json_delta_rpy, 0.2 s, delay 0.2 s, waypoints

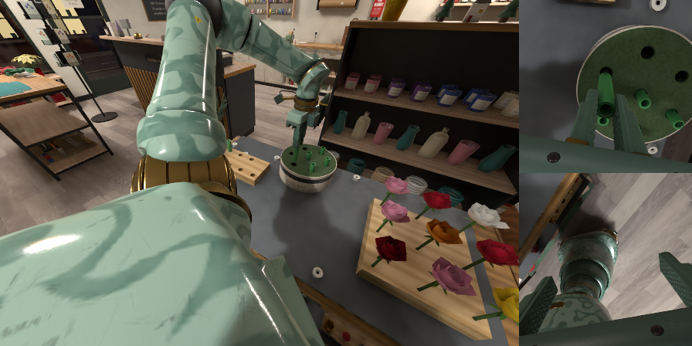R 354 -210 302, 0 0 -100, 0 -100 0, 110. L 401 510 186, -1 1 -100, 88 48 0, 17. Base. Head 70 43. Camera 102 78 511, 25 69 -68, 94 -34 0

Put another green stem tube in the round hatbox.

{"right": {"position": {"x": 0.2, "y": -0.1, "z": -0.3}}, "left": {"position": {"x": 0.8, "y": -0.4, "z": -20.2}, "rotation": {"roll": -0.2, "pitch": -0.4, "yaw": 0.0}, "grip": 0.11}, "base": {"forward": 0.0, "left": 0.1, "turn_left": 0.0}, "head": {"pan": -0.1, "tilt": 0.0}}
